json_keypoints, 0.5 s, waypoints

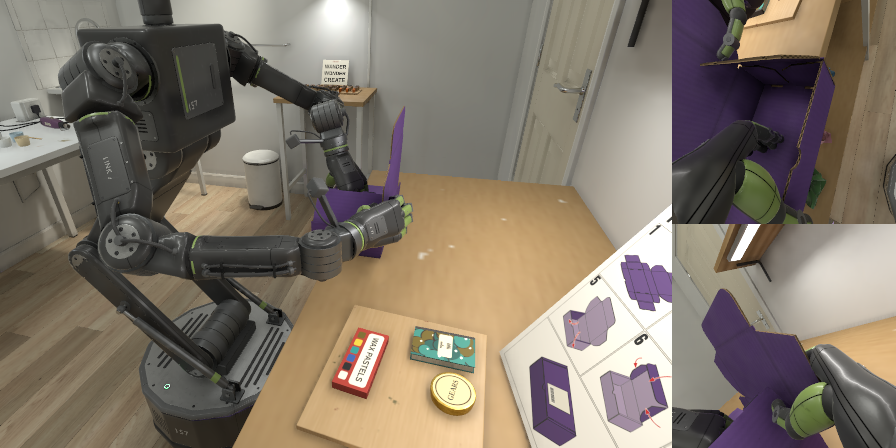R 534 -115 896, -18 95 -26, 93 25 26, 22, tips 16 36 121, 20 72 125, 4 75 124, -12 78 122, -27 79 110. L 417 11 811, -15 20 -97, -75 62 24, 95, tips 16 6 124, 21 -104 125, 4 -103 125, -12 -105 121, -28 -102 103. Base. Camera 636 -812 1241, -24 84 -48, 97 26 -1
{"right": {"points": [555.3, -228.7, 927.5, 514.0, -120.3, 890.4, 553.6, -109.7, 901.4], "thumb": [15.9, 36.2, 120.6], "index": [20.5, 72.3, 124.6], "middle": [3.9, 74.9, 124.5], "ring": [-12.2, 77.9, 121.7], "little": [-27.5, 79.2, 109.6]}, "left": {"points": [435.6, -12.8, 926.9, 374.0, 46.3, 824.8, 460.1, -24.6, 796.6], "thumb": [15.9, 6.4, 123.5], "index": [20.8, -104.3, 124.7], "middle": [4.3, -103.1, 125.4], "ring": [-12.3, -105.1, 121.5], "little": [-27.6, -102.3, 103.4]}, "base": [0.0, 0.0, 0.000]}

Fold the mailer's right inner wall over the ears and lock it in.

{"right": {"points": [546.7, -211.6, 887.2, 501.8, -104.1, 849.6, 547.9, -91.7, 862.3], "thumb": [15.3, 26.0, 123.9], "index": [20.5, 70.2, 124.5], "middle": [3.9, 70.4, 124.5], "ring": [-12.2, 66.7, 121.8], "little": [-27.5, 68.6, 109.7]}, "left": {"points": [438.9, -12.3, 915.1, 373.2, 49.0, 816.7, 459.2, -21.4, 783.7], "thumb": [15.5, 6.3, 123.5], "index": [20.9, -104.2, 124.8], "middle": [2.5, -122.0, 122.1], "little": [-27.8, -104.5, 102.1]}, "base": [-0.2, -0.8, 0.000]}
